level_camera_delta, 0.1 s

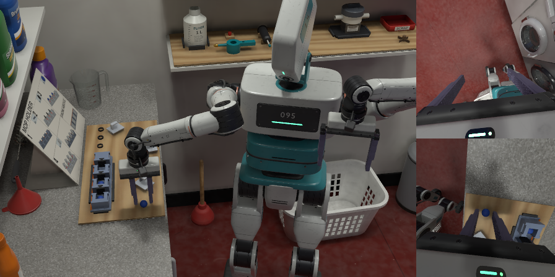R -232 1266 1316, 0 100 0, -99 0 -13, 40. L 394 1030 1220, 0 100 0, -98 0 19, 128. Base. Camera 1312, -1 61 79, 100 1 0

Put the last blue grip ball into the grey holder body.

R499512500500500500500 L500500500 B500500500
